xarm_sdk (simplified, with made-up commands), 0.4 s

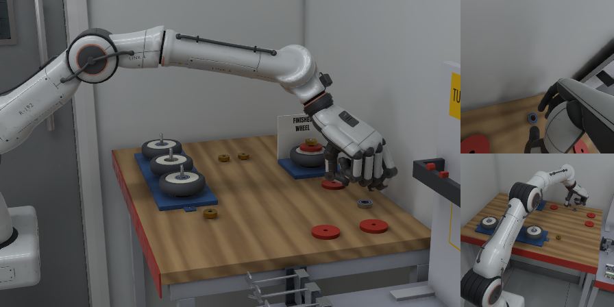R 860 -207 37, 6 9 -99, 67 -74 -2, 23, tips 24 35 154, 24 98 156, 9 62 105, -14 57 94, -30 55 85. Base. Camera 220 -1579 590, 24 92 -30, 97 -26 -2
arm.set_servo_cartesian([860.5, -206.6, 37.1, -178.6, -5.9, 41.9])
arm.set_gripper_position(144)
arm.move_thumb(23.9, 35.4, 154.5)
arm.move_index(23.7, 97.8, 156.1)
arm.move_middle(8.8, 61.6, 105.3)
arm.move_ring(-14.1, 57.0, 94.2)
arm.move_little(-29.9, 55.1, 84.6)
base.move(0.0, 0.0, 0.0)

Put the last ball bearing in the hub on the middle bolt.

arm.set_servo_cartesian([874.3, -217.2, 33.1, -179.6, -6.3, 41.8])
arm.set_gripper_position(143)
arm.move_thumb(24.0, 35.3, 155.3)
arm.move_index(23.5, 97.7, 156.0)
arm.move_middle(8.8, 61.0, 105.2)
arm.move_ring(-14.2, 57.1, 94.3)
arm.move_little(-30.1, 55.9, 84.0)
base.move(0.2, 0.0, 0.0)
